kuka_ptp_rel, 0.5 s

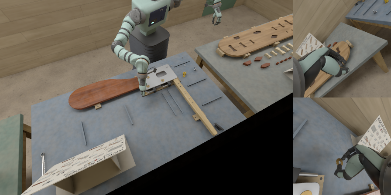R joints 55 72 -26 73 76 -95 81, 609 -539 83, 0 0 -100, 71 -71 0, 9, tips 15 24 91, 15 54 92, 6 37 53. L joints 83 111 -68 124 106 -58 45, 466 355 150, 0 0 -100, -98 20 -1, 12, tips 13 -27 104, 18 -52 105, 3 -52 105. Torso joints 192. Base. Camera 1018 -820 845, -42 31 -85, 62 78 -3

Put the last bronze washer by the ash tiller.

R: PTP_REL {A1 -5.02, A2 4.04, A3 2.59, A4 15.40, A5 6.20, A6 -1.35, A7 2.72}
R: GRIP(0.0)
L: GRIP(13.0)
